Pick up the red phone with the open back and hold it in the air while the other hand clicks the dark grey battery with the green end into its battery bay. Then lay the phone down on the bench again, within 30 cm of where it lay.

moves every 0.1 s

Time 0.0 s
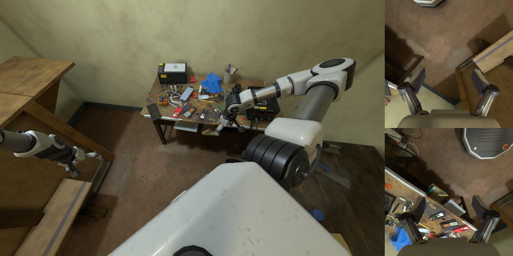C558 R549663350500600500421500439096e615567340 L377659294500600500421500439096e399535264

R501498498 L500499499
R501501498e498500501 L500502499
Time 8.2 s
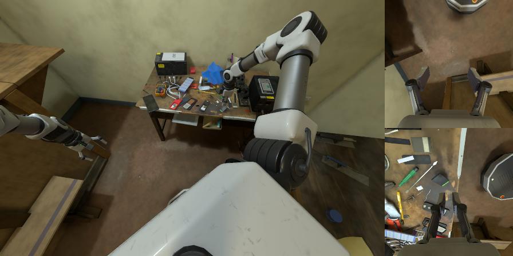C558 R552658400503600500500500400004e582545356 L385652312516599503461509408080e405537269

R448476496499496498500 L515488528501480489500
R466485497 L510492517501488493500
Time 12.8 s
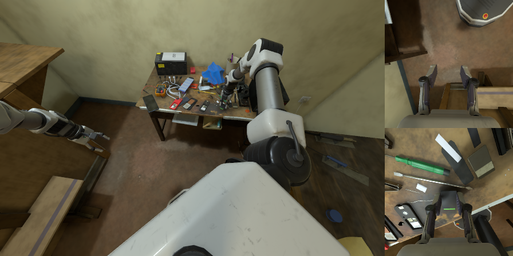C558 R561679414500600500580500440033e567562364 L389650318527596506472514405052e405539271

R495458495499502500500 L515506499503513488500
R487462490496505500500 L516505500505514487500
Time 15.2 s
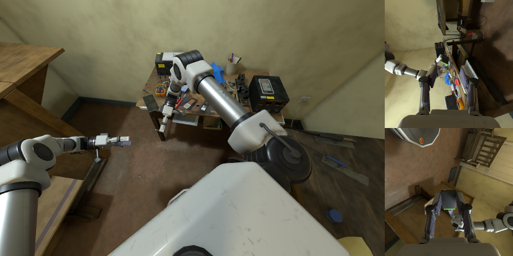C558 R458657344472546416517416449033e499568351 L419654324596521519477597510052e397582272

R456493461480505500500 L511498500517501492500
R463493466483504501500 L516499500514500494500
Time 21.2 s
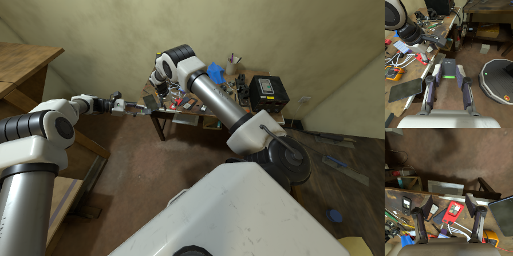C558 R467665393520598498403520512072e493560346 L435633360581552525523512403033e418564283

R499501542530522505500 L502485515481483500500
R498506536526519507500 L501490509488488499500
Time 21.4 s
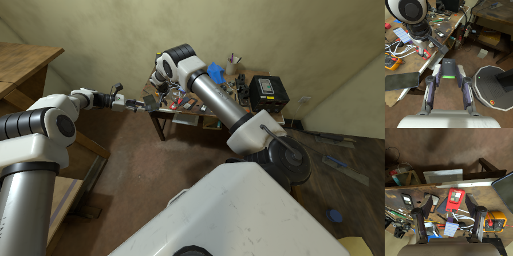C558 R467665402518597514406513530072e494560346 L435630364578556527534498406033e420563284

R497514526520513506500 L501495504494494499500
R497520514512508505500
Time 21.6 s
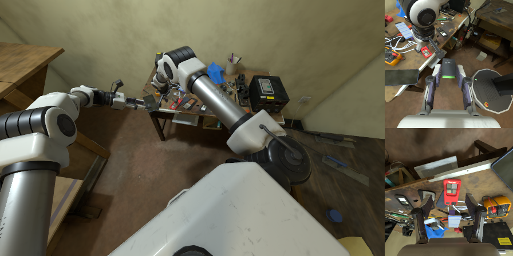C558 R466667408516595526409504541072e494563346 L435629366577557528539493408033e420562284

R498522506
R499517500503501501500
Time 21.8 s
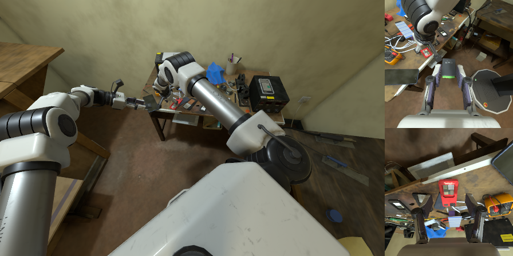C558 R466672410515595529411500545072e494567347 L435629366577557528539492408033e421563284

R500509498
R500502498
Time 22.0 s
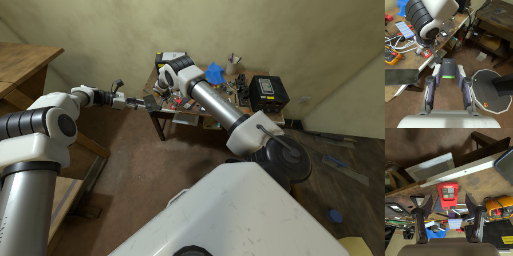C558 R466675410515594530411500545072e493569346 L435629366577557528539492408033e420563284

R500500498
hold
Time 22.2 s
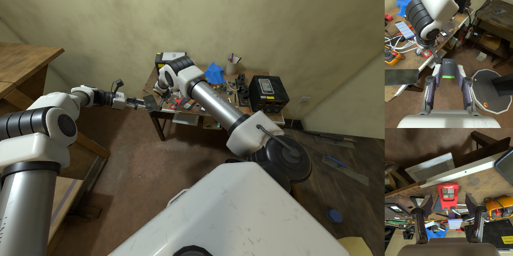C558 R466675410515594530410500545072e493569347 L435629366577557528539492408033e420563284

hold
hold
hold
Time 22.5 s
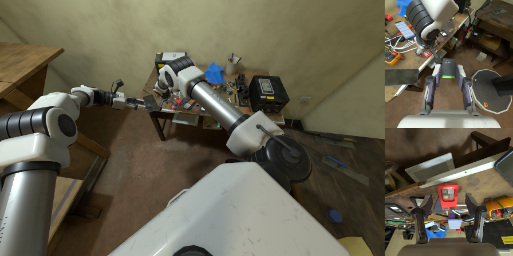C558 R466675410515594530410500544072e493570346 L435629366577557528539492408033e420563284

hold
L500498497
R500498498 L500498496
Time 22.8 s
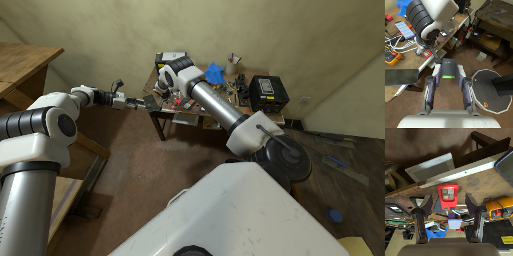C558 R466675410515594530410500544072e493570346 L435629366577557528539492408033e420563284

hold
hold
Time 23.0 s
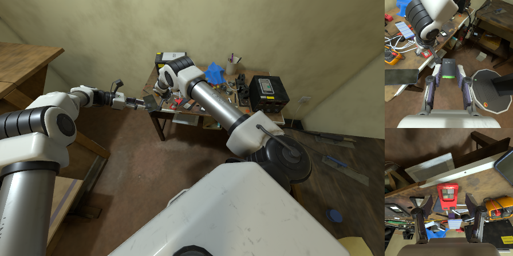C558 R466675410515594531410500544072e493569346 L435629365577557528539492408033e420562284

hold
R501503497500500499497
R501507496501500499500
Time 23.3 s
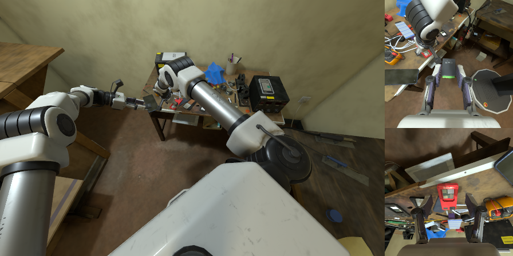C558 R466675410515594530410500544072e493570346 L435629365577557528539492408033e420562284

R501510496501500499500
R501509498501500499495
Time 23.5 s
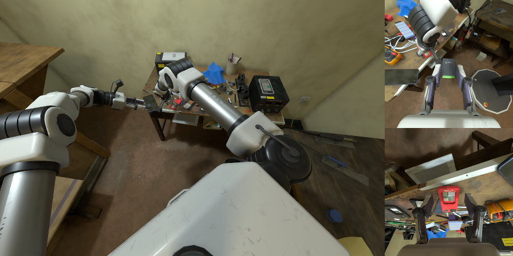C558 R466677409516594531410501544069e493572346 L435629365577557528539492408033e420562284

R501507498
hold
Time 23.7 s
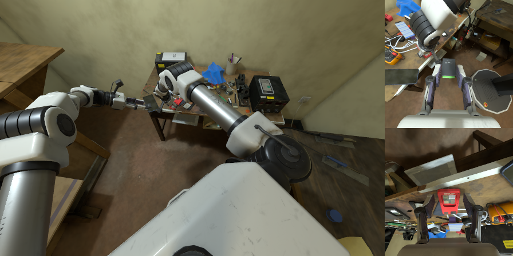C558 R466679409517594531410501544064e493574346 L435629365577557528539492408033e420562284

hold
hold
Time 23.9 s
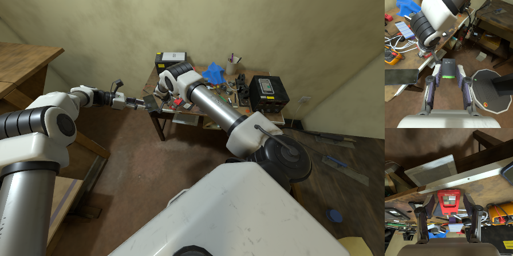C558 R466680409517594531410501544064e492574346 L435629365577557528539492408033e420562284

R500499498500500500460
R500499499500500500460
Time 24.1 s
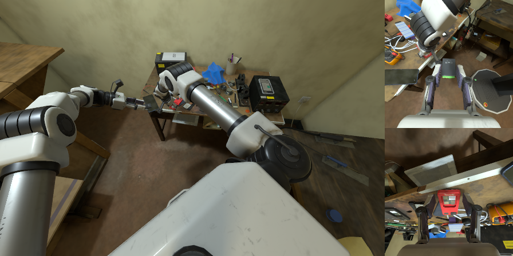C558 R466680409517594531410501544053e492574346 L435629365577557528539492408033e420562284

R501499499500500500460
R501499498500500500490
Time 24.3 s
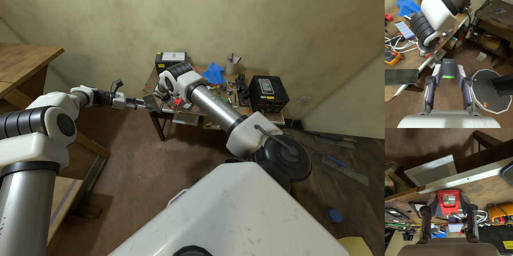C558 R466680409517594531410501544049e493574346 L435629365577557528539492408033e420562284

R501495498500500500490
R500488498500500500490
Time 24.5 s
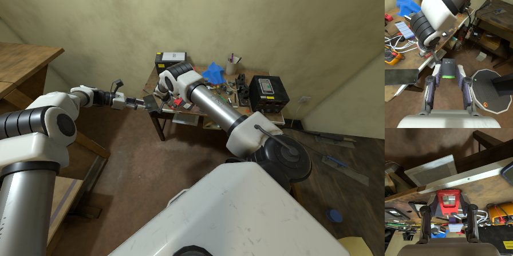C558 R466679409517594531410501544049e493574346 L435629365577557528539492408033e420562284

R500477498
R500465497499498500500
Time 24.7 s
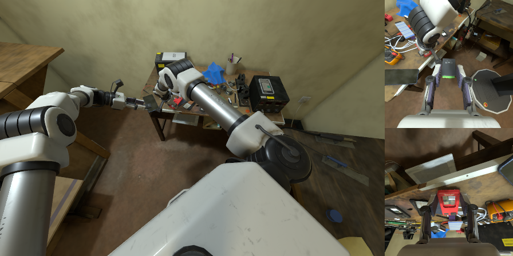C558 R466676409516594531410501544049e493570346 L435629365577557528539492408033e420562284

R500461493496491499500
R499466488492482497500
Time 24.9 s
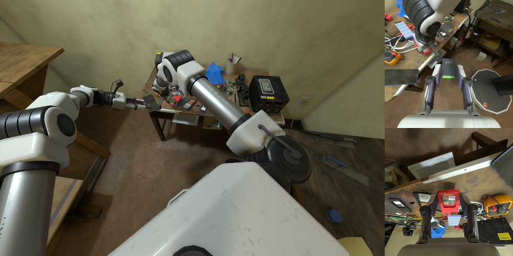C558 R466668408515594530408502540049e493562346 L435629365577557528539492408033e421562284

R498475483488472496500
R496481479486464496500
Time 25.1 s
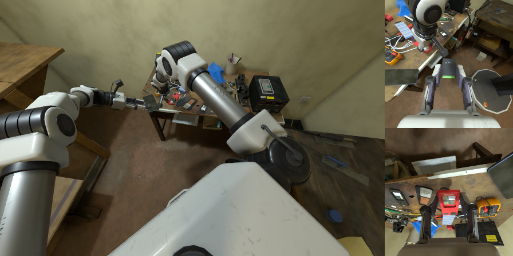C558 R465663405513596526403507523049e494556345 L435629365577557528539492408033e420562284

R495484477485459498500
R495485475485456499500
